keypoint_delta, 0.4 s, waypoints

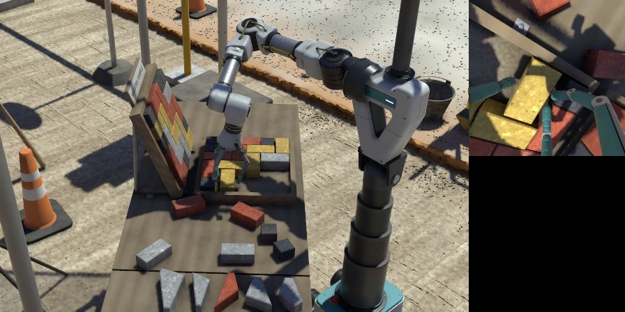R -47 1381 1826, -22 98 0, -98 -22 4, 50, tips 0 -65 200, 13 7 199, -13 7 200. Base. Camera 2288, 0 58 82, 100 0 0

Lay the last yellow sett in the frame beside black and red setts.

R475490500504501500496499500t500500500i501499499m499502499 B500500500
